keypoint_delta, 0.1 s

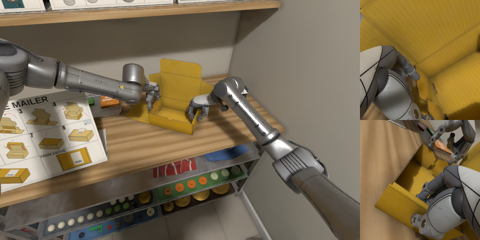R 78 537 565, -8 100 4, -94 -9 33, 4, tips 17 41 132, 26 61 134, 6 61 132, -11 47 60. L -128 504 641, -1 100 0, -27 0 -96, 45, tips 12 -9 133, 16 -94 135, 6 -47 81, -11 -43 72. Base. Head 5 44. Camera 588, 0 70 72, 100 0 0

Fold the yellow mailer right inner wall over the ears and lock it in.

R490519505512500492520504489t500516495i497489496m500491496r500500500 L496517499501500495504500505t499504501i501497500m500500500r500500500 B500500500
